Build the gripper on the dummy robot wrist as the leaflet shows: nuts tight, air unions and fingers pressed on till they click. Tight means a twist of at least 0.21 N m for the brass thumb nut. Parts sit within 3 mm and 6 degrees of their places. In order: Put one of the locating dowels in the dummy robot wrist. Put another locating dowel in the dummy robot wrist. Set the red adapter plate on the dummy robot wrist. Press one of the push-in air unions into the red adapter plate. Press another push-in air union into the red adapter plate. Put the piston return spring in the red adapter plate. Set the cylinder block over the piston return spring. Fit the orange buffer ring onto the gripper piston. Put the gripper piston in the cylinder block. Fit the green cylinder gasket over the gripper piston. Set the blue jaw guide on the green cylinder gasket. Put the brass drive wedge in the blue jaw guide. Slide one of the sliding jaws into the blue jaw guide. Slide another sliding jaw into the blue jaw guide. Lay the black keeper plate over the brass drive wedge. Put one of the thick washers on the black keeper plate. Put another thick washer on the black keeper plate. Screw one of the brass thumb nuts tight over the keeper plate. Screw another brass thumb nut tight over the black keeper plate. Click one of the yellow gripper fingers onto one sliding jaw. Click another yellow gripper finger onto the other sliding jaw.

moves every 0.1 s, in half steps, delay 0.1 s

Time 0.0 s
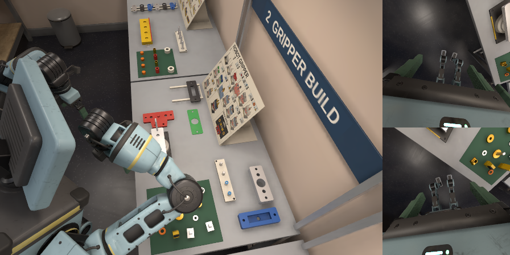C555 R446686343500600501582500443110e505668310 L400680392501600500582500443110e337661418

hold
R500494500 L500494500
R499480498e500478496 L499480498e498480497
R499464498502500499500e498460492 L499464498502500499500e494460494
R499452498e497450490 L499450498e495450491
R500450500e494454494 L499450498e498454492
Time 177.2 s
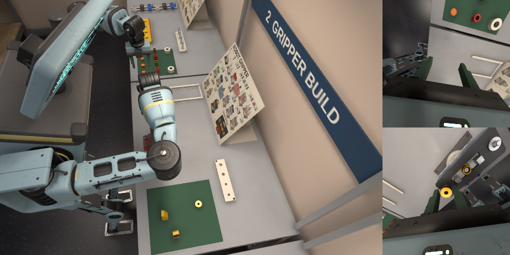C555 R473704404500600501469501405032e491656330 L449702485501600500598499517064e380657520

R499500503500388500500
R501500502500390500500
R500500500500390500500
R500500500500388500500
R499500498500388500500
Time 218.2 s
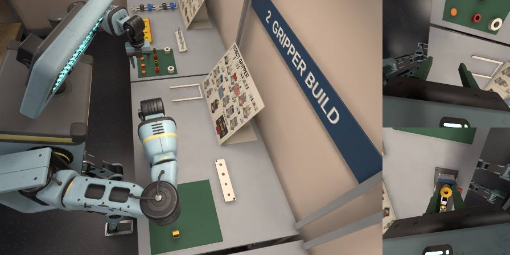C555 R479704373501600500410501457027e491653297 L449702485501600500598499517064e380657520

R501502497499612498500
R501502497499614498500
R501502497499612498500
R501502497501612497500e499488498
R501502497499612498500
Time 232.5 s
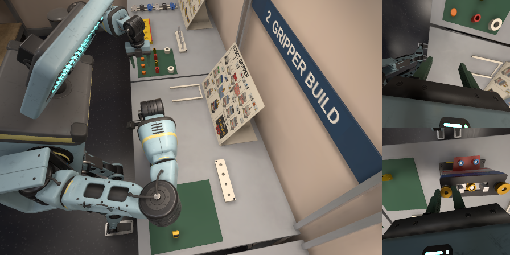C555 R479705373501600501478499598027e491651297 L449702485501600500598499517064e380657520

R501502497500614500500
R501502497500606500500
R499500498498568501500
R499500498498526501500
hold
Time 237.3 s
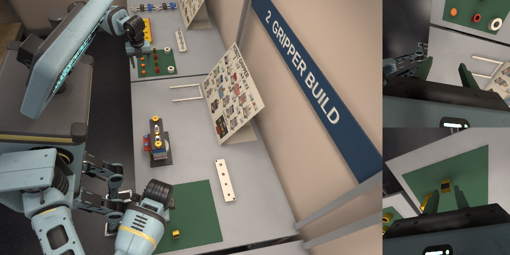C555 R487728311501600500491500600036e455662242 L449702485501600500598499517064e380657520

R500532500e505506504
R498520501
R500508500
hold
R500500500500500500464
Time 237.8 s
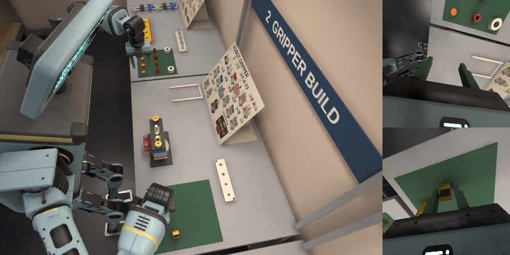C555 R487735311501600500491500600036e456663243 L449702485501600500599499517064e380657520

hold
hold
hold
hold
hold
R500496500
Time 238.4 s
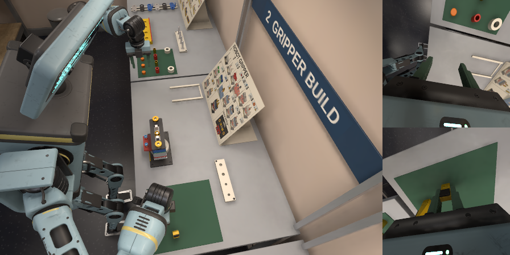C555 R487735311501600500491500600021e456663243 L449702485501600500598499517064e380657520

R500482500
R500464500
R502446499
R501440502
R501460502
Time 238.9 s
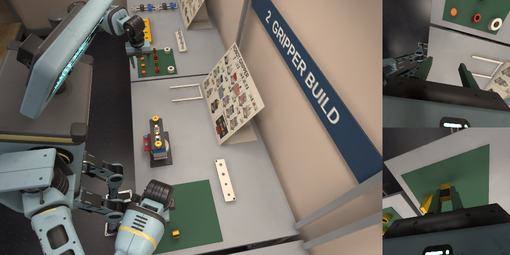C555 R487726311501600500491500600021e455661242 L449702485501600500598499517064e380657520

R500486500
hold
hold
R497486523500488500500
R493470548500472500500
R491454575500458500500e560478543
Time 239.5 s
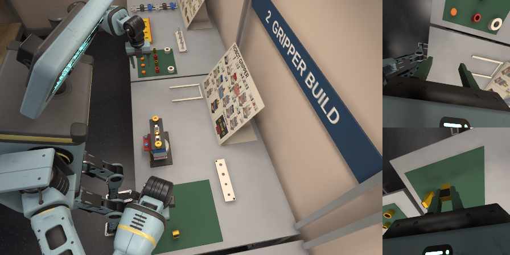C555 R487721313501600500487500599021e456660243 L449702485501600500599499517064e380657520

R488444593501448502500e574470563
R485436604500442500500e581464582
R484434607500440500500
R484436607501438502500
R485436609501438502500
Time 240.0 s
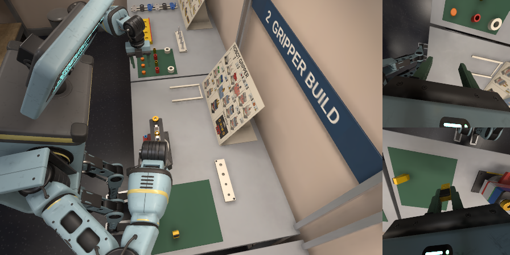C555 R483706338501600500442501582021e475652261 L449702485501600500598499517064e380657520

R484440611501438502500e552458608
R484450614502436499500
R482470620502432499500
R481490622502430499500
R482500620503432501500
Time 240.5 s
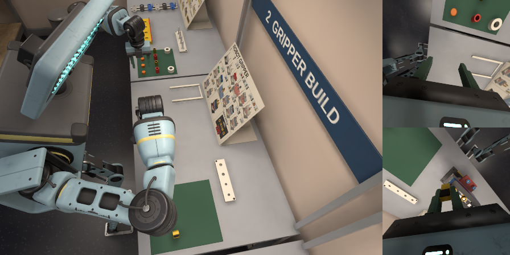C555 R479692369500600500406500533021e489643293 L449702485501600500598499517064e380658520

R484504611503436501500
R489514583502452499500
R493522551502470499500
R497522523
R501514506
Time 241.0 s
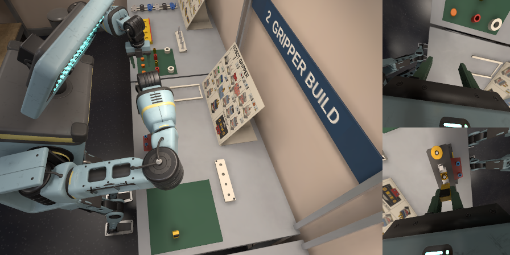C555 R475694394500600500401500483021e492646319 L449702485501600500598499517064e380658520

R502506499500500500500
hold
hold
hold
R500504500502500499500
R500506500
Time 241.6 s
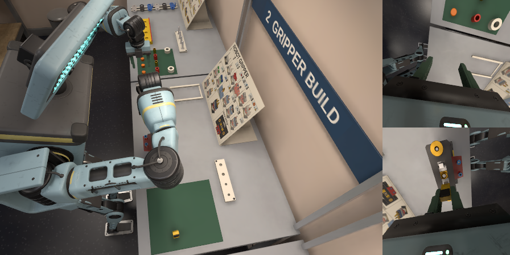C555 R475696395500600501402500482021e492647320 L449702485501600500598499517064e380658520

R500508500
R500510500
R500514500
R500518500
R500520500
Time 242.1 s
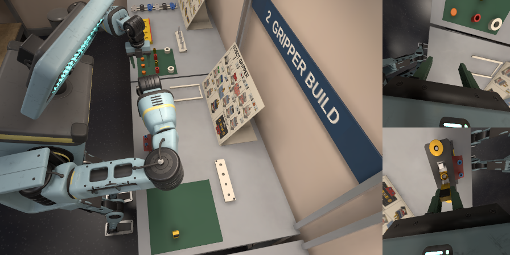C555 R475699395500600501402500482021e492649319 L449702485501600500598499517064e380658520

R500518500e501502497
R500510500
hold
hold
hold
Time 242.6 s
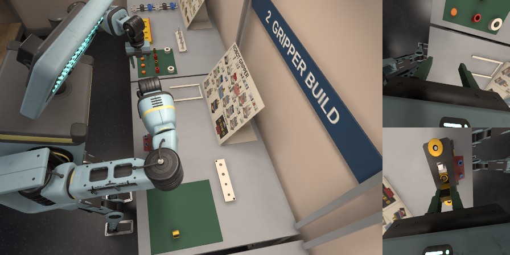C555 R475701395500600501402500482021e492649319 L449702485501600500598499517064e380658520

R500502500
R500496500
hold
R500496500
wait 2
R500500500
R500502500
hold
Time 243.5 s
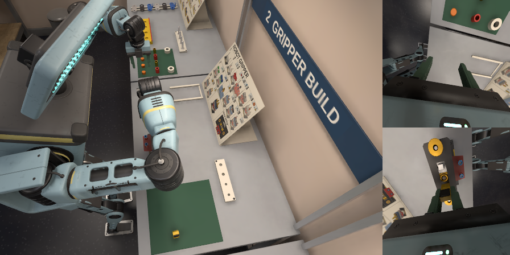C555 R475701395500600501402500482021e492649319 L449702485501600500599499517064e380658520

R500502500500500500515
R500502500500500500509
hold
hold
hold
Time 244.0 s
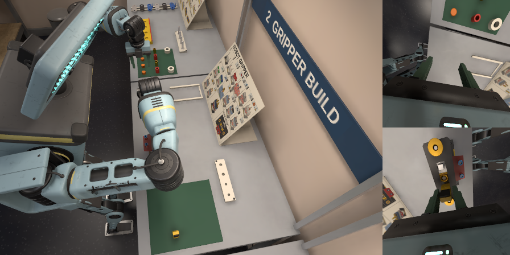C555 R475701395500600501402500482030e492649319 L449702485501600500598499517064e380658520

hold
R500482500
R500464500
R500452500
R501452497500504500506
R506454475500520500500
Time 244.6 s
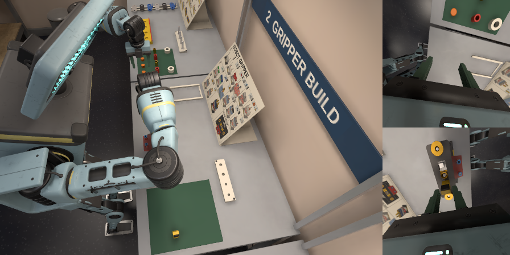C555 R475693395500600502402500482030e492646319 L449702485501600500598499517064e380658520

R512462453500540500500
R516484433498558501500
R519504422498570501500
R521518418498574501500
R521526418500574500500e487504410
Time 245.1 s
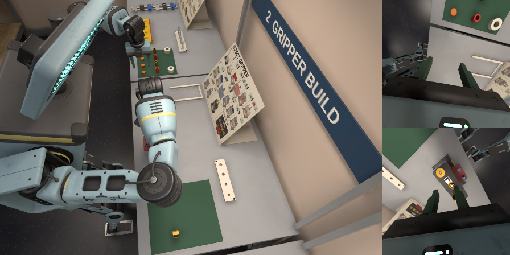C555 R479689379500600501405500530036e491641305 L449702485501600500598499517064e380658520

R519530417500574500500e482508411
R519530417498572501500e478508415
R520532419498572501500
R520530419500574500500
R519530417498574501500
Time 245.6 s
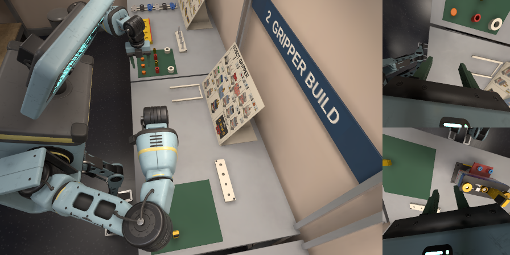C555 R484697357501600501446499584036e486644281 L449702485501600500598499517064e380658520

R519530417498574501500
R520532419498572501500
R520532419500572500500
R520532419500572500500e448516435
R520530419498574501500e446514436
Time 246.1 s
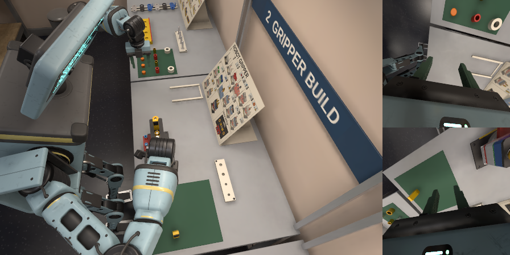C555 R489705334500600501513499599036e474650260 L449702485501600500598499517064e380658520

R520530419497574499500e448514447
R519532417497572499500
R520530419499572498500
R519534417500574500500
R520532419500572500500
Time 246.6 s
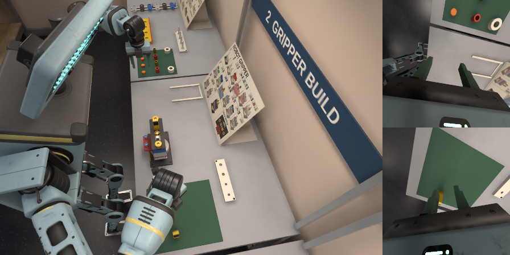C555 R495714312501600501574499568036e459655245 L449702485501600500598499517064e380657520

R518530424498568501500
R516528440497554499500
R511524459499536498500
R506514478500518500500
R500504493500506500500
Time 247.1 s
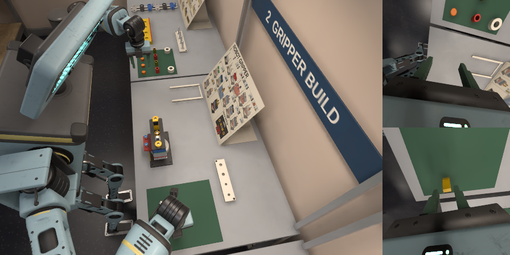C555 R499722296500600500597499524036e448659238 L449702485501600500598499517064e380657520

R500500500
hold
hold
hold
R501518502
R501534502
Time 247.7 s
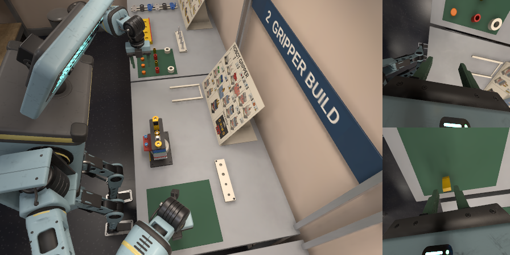C555 R499722295501600500597499523036e447659238 L449702485501600500598499517064e380657520

R500542500
R500540500499500498500
R498538501
R498532501
R500520500
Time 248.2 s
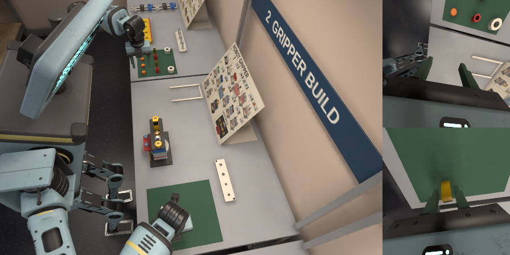C555 R499733296501600500597499523036e449661239 L449702485501600500599499517064e380657520

R500508500
hold
R500500500500500500464
hold
hold
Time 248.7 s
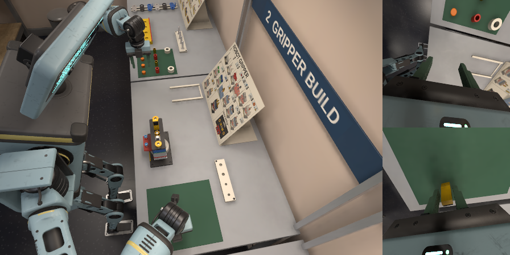C555 R499735296501600500597499523025e449662239 L449702485501600500598499517064e380657520

hold
R500496500
R500482500e500490500
R500464500e496484498
R500446500
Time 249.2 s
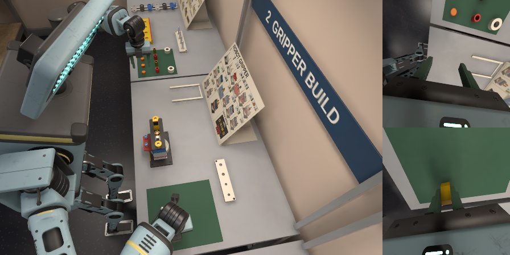C555 R499732296501600500597499523021e449661239 L449702485501600500599499517064e380657520

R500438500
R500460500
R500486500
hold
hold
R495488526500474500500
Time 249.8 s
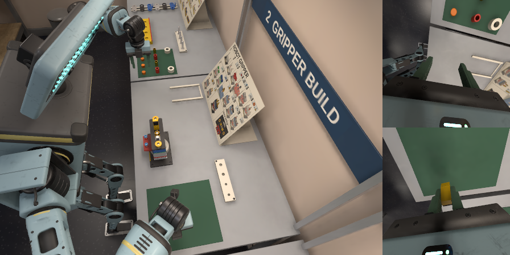C555 R499722296501600500597499523021e448659238 L449702485501600500598499517064e380657520

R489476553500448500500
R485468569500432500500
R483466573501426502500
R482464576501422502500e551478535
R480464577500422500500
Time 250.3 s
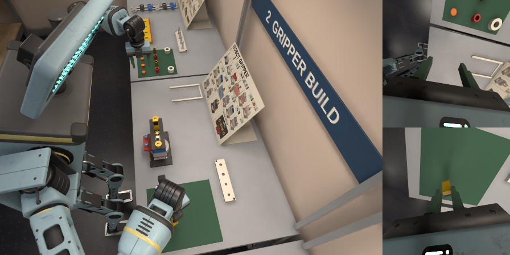C555 R496716309501600500576499565023e456657243 L449702485501600500598499517064e380657520

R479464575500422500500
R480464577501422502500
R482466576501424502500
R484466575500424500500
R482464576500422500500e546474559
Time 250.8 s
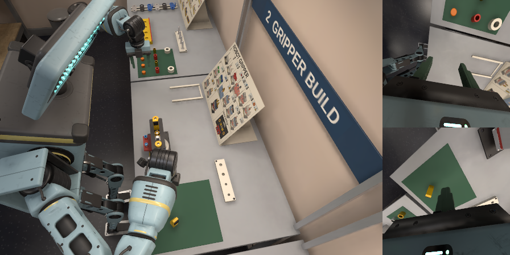C555 R490706330501600500512500599000e470651255 L449702485501600500598499517064e380658520

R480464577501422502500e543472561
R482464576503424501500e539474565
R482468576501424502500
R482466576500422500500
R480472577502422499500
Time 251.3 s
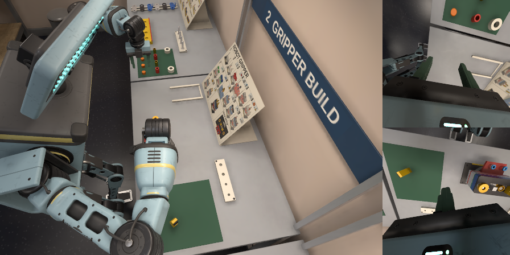C555 R485696350500600501443500582000e482645273 L449702485501600500599499517064e380657520

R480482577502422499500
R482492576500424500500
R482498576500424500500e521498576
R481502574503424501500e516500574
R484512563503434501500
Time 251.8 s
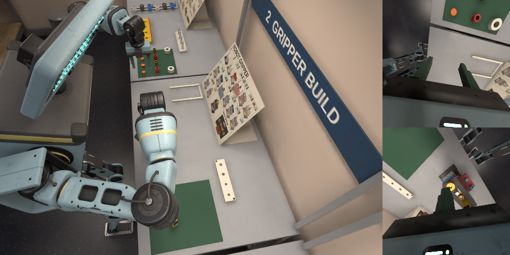C555 R480692371500600500403500522000e489643295 L449702485501600500598499517064e380657520

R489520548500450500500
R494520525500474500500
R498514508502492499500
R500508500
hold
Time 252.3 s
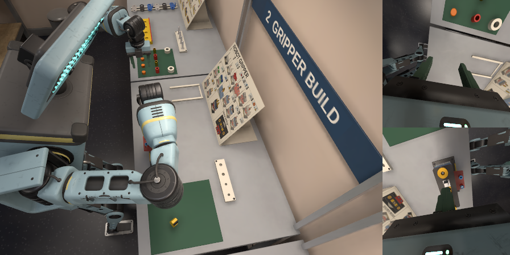C555 R477696382500600501401500485000e492646306 L449702485501600500599499517064e380658520

hold
hold
R506502478500520500536
R510502454500544500500
R516504437500562500500
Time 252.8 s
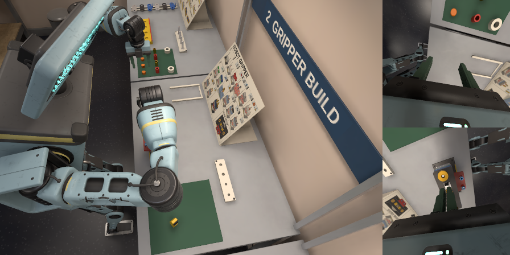C555 R478697379500600501400500495012e492646304 L449702485501600500598499517064e380658520

R518504429498570501500
R520506423498574501500e479498422
R520508423500574500500e474498420
R518512424500574500500e470502422
R518516424498574501500e469508423
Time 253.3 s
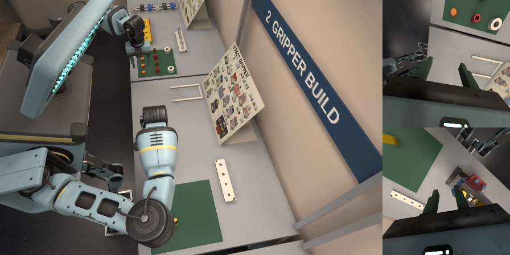C555 R483698359501600501419500558036e487646284 L449702485501600500598499517064e380657520

R520524423498574501500e466512430
R520530423498574501500
R518532424500574500500
R518532424499574498500
R518534424497574499500
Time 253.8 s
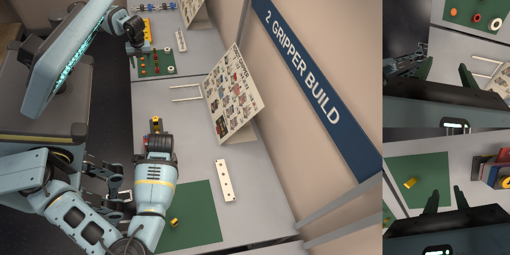C555 R488706338500600501476499597036e477650264 L449702485501600500598499517064e380658520

R519534426498574501500
R520534423500574500500e448514447
R520532423499574498500e447510450
R519532426499574498500
R518534429500570500500
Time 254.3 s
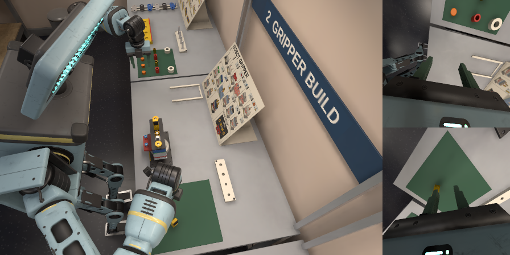C555 R494715317501600500545499589036e463655248 L449702485501600500598499517064e380658520

R514532441500556500500
R511528459500540500500
R504516479499520498500
R501504495497506499500
hold
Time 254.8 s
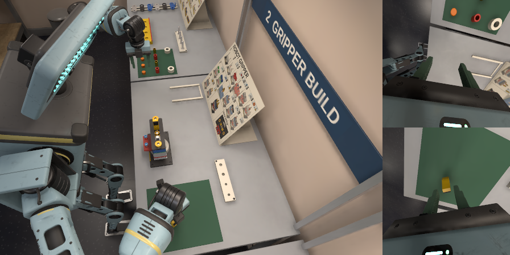C555 R496722306501600500575499566036e454659242 L449702485501600500598499517064e380658520

R501500502500500500500
hold
R499502498
R499518498
R501534497503500501500
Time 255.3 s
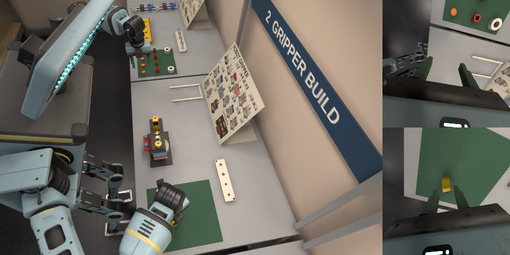C555 R496722306501600500576499565036e454659242 L449702485501600500598499517064e380658520

R501540497
R499540498
R498540501
R501534502
R500520500
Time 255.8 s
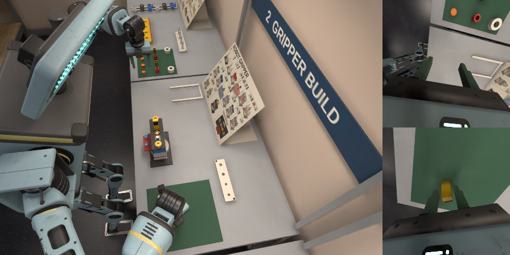C555 R496733306501600501576499565036e455662242 L449702485501600500599499517064e380658520

hold
hold
R500500500500500500464
hold
hold
